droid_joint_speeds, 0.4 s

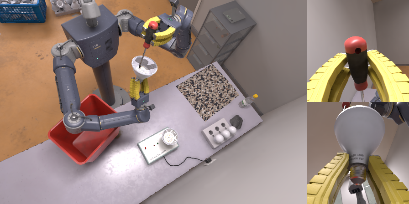R joints 95 29 -101 93 22 116 -103, 510 -65 691, -48 28 83, 1 95 -32, 30. L joints 95 13 -24 93 -102 61 -12, 511 -40 962, 10 -96 25, -99 -11 -4, 28. Camera 823 -402 1473, -20 35 -91, 68 72 13

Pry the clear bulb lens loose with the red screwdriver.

[0.00, 0.00, 0.00, 0.00, 0.00, 0.00, 0.00, 0.81, -0.01, -0.01, -0.02, 0.01, -0.04, -0.03, 0.05, 1.00]
